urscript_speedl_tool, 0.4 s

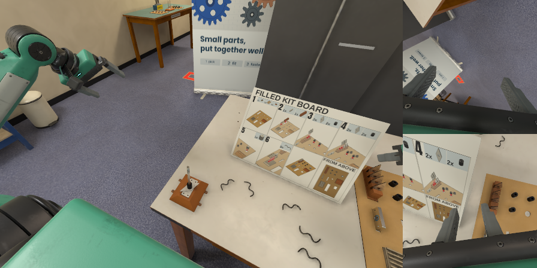R 526 381 299, 15 83 54, 99 -13 -8, 38. L -317 290 543, 32 76 57, -83 51 -21, 110. Base. Camera 1386, 0 70 72, 100 0 0

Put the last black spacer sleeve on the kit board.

speedl(in_tool([0.028, -0.284, -0.043, 0.65, -0.27, -1.10]), a=5) # right
rq_move(169) # right
speedl(in_tool([-0.001, 0.001, 0.001, 0.00, 0.00, 0.00]), a=5) # left
rq_move(0) # left
set_base([0.000, 0.000, 0.000])
